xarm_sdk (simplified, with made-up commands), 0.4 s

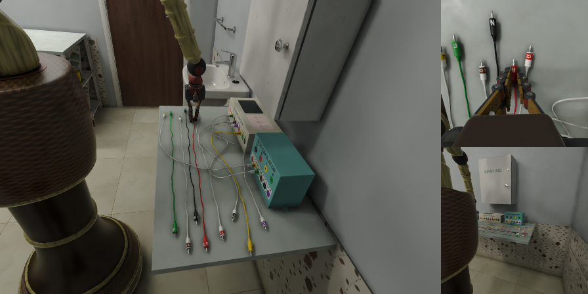R 651 143 22, 5 13 -99, 94 -35 0, 11. Base. Camera 207 -769 604, 46 66 -60, 86 -50 11
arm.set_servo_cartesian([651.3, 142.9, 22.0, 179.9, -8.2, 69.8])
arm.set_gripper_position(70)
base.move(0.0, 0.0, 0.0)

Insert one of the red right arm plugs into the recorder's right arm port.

arm.set_servo_cartesian([651.9, 136.7, 39.5, 179.8, -8.3, 68.3])
arm.set_gripper_position(0)
